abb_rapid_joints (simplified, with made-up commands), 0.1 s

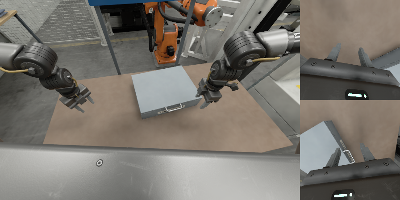R joints 109 39 -115 131 -71 4 82, 411 -253 1027, -1 1 -100, -99 -12 1, 60. L joints 112 56 -124 135 -70 -2 43, 373 354 1002, 0 0 -100, 85 -53 0, 55. Torso joints 809. Base. Head 2 58. Camera 119 3 1491, 53 2 -85, 4 -100 0
T_ROB_R: MoveAbsJ [109.3,38.8,-114.6,130.6,-70.6,4.0,82.4], v10, fine, tool0;
T_ROB_R: g_MoveTo 59.7;
T_ROB_L: MoveAbsJ [112.4,55.7,-124.4,135.3,-70.3,-2.2,43.1], v10, fine, tool0;
T_ROB_L: g_MoveTo 55.1;
Set_torso [809.4];
Set_base [0.0,0.0,0.0];
Set_head [2.1,58.0];

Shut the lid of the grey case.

T_ROB_R: MoveAbsJ [109.3,39.0,-114.6,130.6,-70.6,4.0,82.1], v10, fine, tool0;
T_ROB_L: MoveAbsJ [112.4,55.8,-124.4,135.3,-70.3,-2.2,43.1], v10, fine, tool0;
Set_head [2.2,58.1];
